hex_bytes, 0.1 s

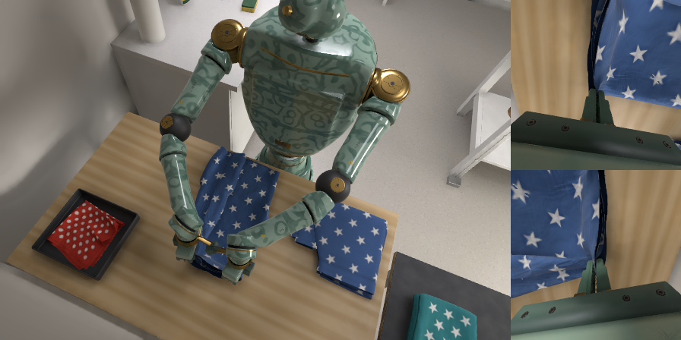R -151 1021 277, -3 99 -14, -18 -15 -97, 4. L -8 1024 219, -6 99 -13, 47 14 87, 3. Base. Camera 1090, 4 86 50, 100 -5 0

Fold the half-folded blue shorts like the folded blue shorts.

7FB8118747BD7E3852FFF8077F58648437EE7E2F3A800800800
